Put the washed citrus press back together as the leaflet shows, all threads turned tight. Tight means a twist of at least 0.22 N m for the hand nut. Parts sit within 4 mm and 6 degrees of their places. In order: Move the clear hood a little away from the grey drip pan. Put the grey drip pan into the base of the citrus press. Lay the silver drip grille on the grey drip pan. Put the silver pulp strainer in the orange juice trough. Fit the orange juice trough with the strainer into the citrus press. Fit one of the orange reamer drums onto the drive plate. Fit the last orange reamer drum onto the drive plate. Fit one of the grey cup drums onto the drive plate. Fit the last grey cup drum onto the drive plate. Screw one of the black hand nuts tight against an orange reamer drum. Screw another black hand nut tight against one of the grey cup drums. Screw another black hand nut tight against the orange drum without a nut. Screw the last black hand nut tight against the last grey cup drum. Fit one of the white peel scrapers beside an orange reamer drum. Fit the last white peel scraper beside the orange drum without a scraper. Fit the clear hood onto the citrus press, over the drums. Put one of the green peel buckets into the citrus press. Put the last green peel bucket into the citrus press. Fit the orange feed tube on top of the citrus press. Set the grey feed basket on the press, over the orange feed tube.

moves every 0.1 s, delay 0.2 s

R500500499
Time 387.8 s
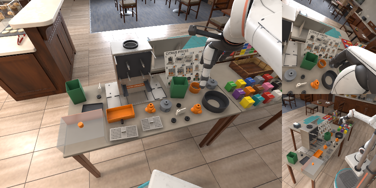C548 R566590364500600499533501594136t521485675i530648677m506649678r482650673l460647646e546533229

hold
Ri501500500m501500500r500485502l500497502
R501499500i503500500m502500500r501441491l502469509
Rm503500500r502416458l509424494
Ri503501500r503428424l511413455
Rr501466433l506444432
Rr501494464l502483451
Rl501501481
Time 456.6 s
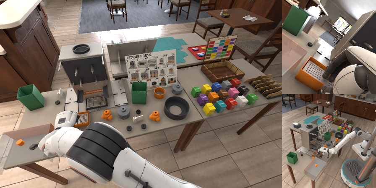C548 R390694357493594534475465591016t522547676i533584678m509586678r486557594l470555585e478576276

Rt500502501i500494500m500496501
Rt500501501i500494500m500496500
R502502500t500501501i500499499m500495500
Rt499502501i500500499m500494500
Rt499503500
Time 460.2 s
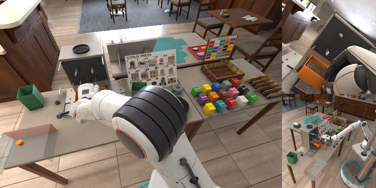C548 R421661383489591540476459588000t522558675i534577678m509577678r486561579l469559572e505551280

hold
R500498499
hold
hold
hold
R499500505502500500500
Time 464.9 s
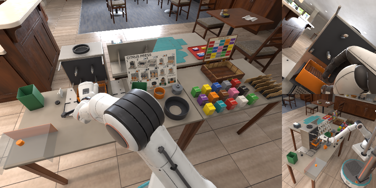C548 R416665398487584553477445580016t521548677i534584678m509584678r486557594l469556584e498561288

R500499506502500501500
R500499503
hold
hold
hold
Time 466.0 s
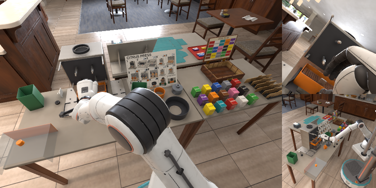C548 R418657392486582555478443579047t521532677i534600678m509600678r486557594l469556584e501555283

R517503483491506499500
R521512490486509499500
R524518496482512498500
R525521498480513498500
R524521498480512499500
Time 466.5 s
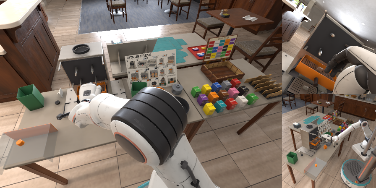C548 R428661383493591541489459591057t521527676i534605678m509605678r486557594l469556584e505550279

R522520498481511499500
R520517499483510499500
R517516499485509499500
R514513498488507500500
R510509498491505500500
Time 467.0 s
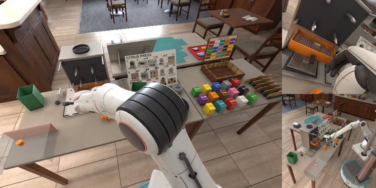C548 R439672381500600509508491599057t521527676i534605678m509606678r486557594l469556584e506553284

R506503499495503500500
R503501499498501499500
hold
hold
R501511499t500504500i500497500m500497500
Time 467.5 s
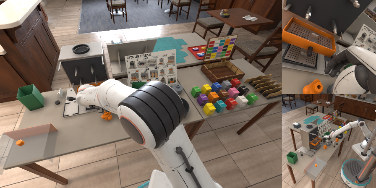C548 R442675380500600500513500599057t521527676i534605678m509606678r486557594l469556584e506554286

R501523499499501499500t500507500i500494500m500495500
R501527499t500506500m500495500
R500522499t500504500i500494500m500495500
R501518499t500504500i500494500m500495500
R501515499i500494500m500495500
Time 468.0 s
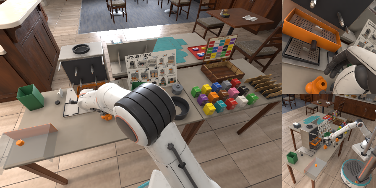C548 R442685380501600499514501599045t522533676i534599678m509600678r486557594l469556584e502559289

R501508499t500504500i500494500m500495500
Rt500504500i500494500m500495500
Rt500504500i500494500m500495500
Rt500504500i500494500m500495500
Rt500504500i500499500m500495500
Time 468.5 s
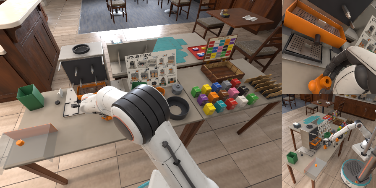C548 R442690380501600499514501599031t522539677i534590678m509592678r486557594l469556584e501560290

Rt500505500m500495500
Rt499500500m500495500
Rt500501499i499497499m500499499
R501500500t501512497i499492498m500495497r500500498l501500498
Rt502525493i498487496m499491495r500500496l501501496
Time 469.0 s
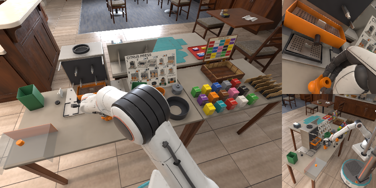C548 R442690380501600499514501599026t522540677i534588678m509587678r486557594l469556584e501560290

Rt502525493m499490496r500500496
Rt502522494r500500496l501501496
Rr500500496l501501497
Rr500500496l501501497
R501497499r500501496l500501497
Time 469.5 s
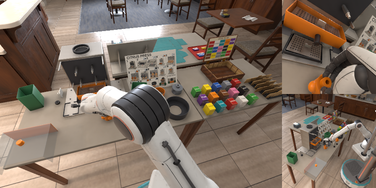C548 R442690380501600499514501599022t521543676i534586678m509586677r486557588l470557579e501560291

R500486499500499499500r500501496l500500497
R500474498501498498500r499501496l500501497
R497472495503493496500t502524492i498487496m500490496r499501496l500501497
R495477491505487492500t502523493i498488496l500501497
R492482487507481487500t503526492i498487496m500489496r500502498
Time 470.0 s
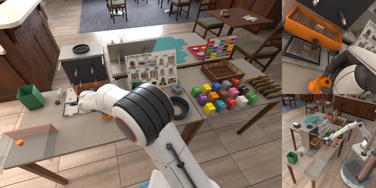C548 R442682379504600501509498600022t521543676i534586678m509586677r486558582l470559574e503557287

R491485484510476483500t503528490i497485495m499487494
R489488483511473481500t503530490i497484495m499486494r500502499
R488488484512471480500r499502499
R489489485512472481500t503529490
R489489486512472481500
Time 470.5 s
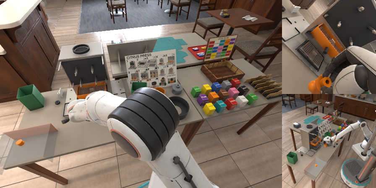C548 R437673372531590531455485588021t522544676i534586678m509586677r486560579l469559572e502552279

R489489488513472480500
R489490490513473481500
R489489492513473481500
R489489493514472481500
R490489496515473481500
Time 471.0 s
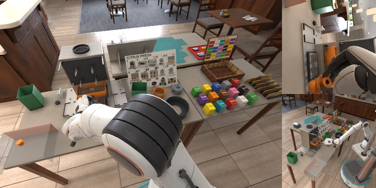C548 R431666369535567566416491553021t522544676i534586678m509586677r485561579l469559572e503550273

R490489498515473481500
R488488502516474481500
R488488505517474482500
R488489508518475482500
R488488510518476483500
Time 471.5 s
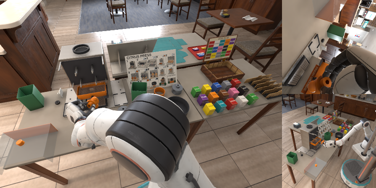C548 R423658370511532594402517506021t522544676i534586678m509586677r485561579l469559572e505548273

R489489512517478484500
R491490512515481487500
R493491512512485490500
R495493510510489492500
R497495506506494496500
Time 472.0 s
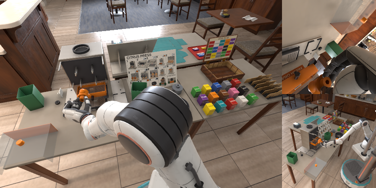C548 R414652375478504598414546479021t522544676i534586678m509586677r485561579l469559572e507549278

hold
hold
hold
hold
R499499506500499501500
R498499511500498501500
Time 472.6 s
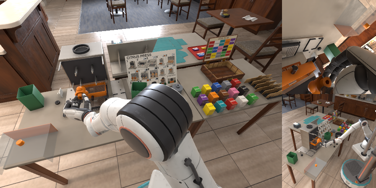C548 R413651377473500596416550477021t522544676i534586678m509586677r485561579l469559572e507550280

R498500514
R498499513501499501500
R497498513
R497498514
R495498521500500500500
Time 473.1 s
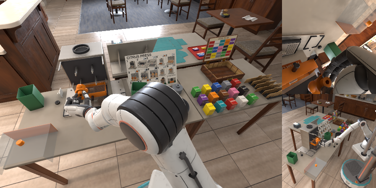C548 R411651384471499596416549475021t522544676i534586678m509586677r485561579l469559572e506553284

R494498529
R492499533
R493498531
R495497522
R497497514
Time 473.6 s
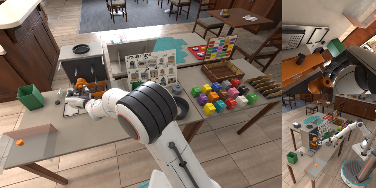C548 R407651399472500596416549475021t522544676i534587678m509586677r485561579l469559572e504559291

R500498506i497483494
R501498501
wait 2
Rt501515496i498491497m500493497
R500498501500500501500t500499500i500499500m500499500
Ri500501500m500501500
R501498501500500500500t500499500i500502500m500502500
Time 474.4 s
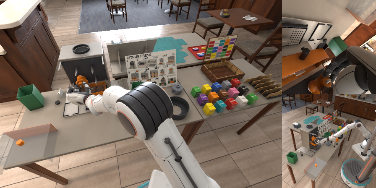C548 R406651403471500596416548475024t522542676i534587678m509587678r485561579l469559572e503561293

Rt500499500i500502500m500502500
Rt500498500i500502500m500503500
Rt500492500i499510499m500510500r500498505l501498504
R502499495t500492500i499512499m500511500l500498505
R505499483m500508500r500498510l501498508
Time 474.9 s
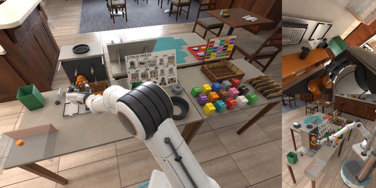C548 R406651403471500596416548475032t522539676i534592678m509592678r485560580l469559573e503561293

R508499470t500498500i500502500m500502500r500499507l501499506
R509499468r500500505l500500504
R507499475r500500503l500500502
R504499487i500499500r500500503l500500502
Rl501499503
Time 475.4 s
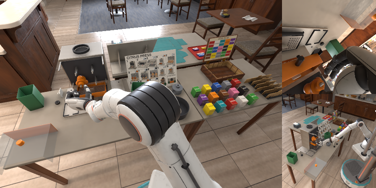C548 R409651391471500596416548475045t521533676i534600678m509599678r486558590l469557582e505555287

Rr500499502
R500499499
R502499498500501500500t500497500i500503500m500504500
R510498498498505505500t500494500i500506500m500507500
R519497497495511510500m500506500
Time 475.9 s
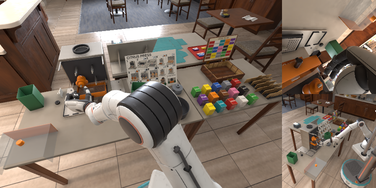C548 R410651390472500596416549475046t521533676i534600678m509600678r486557594l470555584e505555286

R529498495492515514500
R535498495491519517500
R541498496490522520500
R545499495489525521500
R548500495488526522500
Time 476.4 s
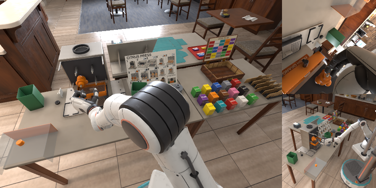C548 R430651388503514599401517501057t521528676i534605678m509606678r486557594l470555584e508551282

R549501496488527522500
R550502497488527522500
R550503497488527522500
R551505497488527522500
R551506498488527522500
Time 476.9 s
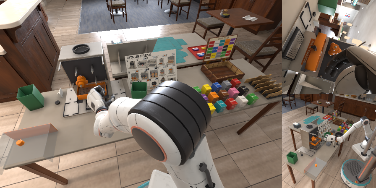C548 R455653386533542584411484543057t521528676i534605678m509606678r486557594l470555584e513545277

R552507498487527522500
R554508498487527522500
R554510499488526522500
R554512499487526522500
R555513498487526521500
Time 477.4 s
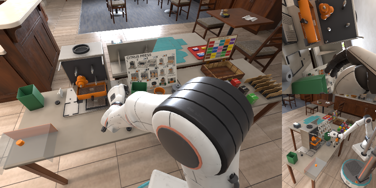C548 R484659383541576551453470583057t521528676i534606678m509606678r486557594l470555584e523540273

R555513498488526521500
R556515498488526522500
R554516498488525521500
R547515498489521518500
R539512499492518515500
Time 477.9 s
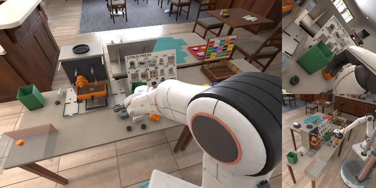C548 R512669380519597514509484598057t521528676i534606678m509606678r486557594l470555584e534537273

R532510499494515512500
R524508499495511509500
R514503499497506504500
R505500499
hold
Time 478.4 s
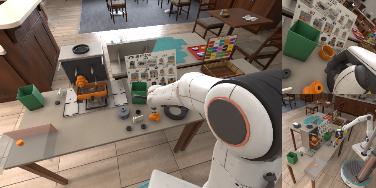C548 R526675379500600500534501594057t521528676i534606678m509606678r486557594l470555584e540537276

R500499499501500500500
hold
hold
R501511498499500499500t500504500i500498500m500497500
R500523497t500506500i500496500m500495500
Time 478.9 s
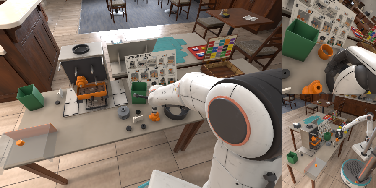C548 R526675379500600500534500594057t521528676i534606678m509606678r486557594l470555584e540537276

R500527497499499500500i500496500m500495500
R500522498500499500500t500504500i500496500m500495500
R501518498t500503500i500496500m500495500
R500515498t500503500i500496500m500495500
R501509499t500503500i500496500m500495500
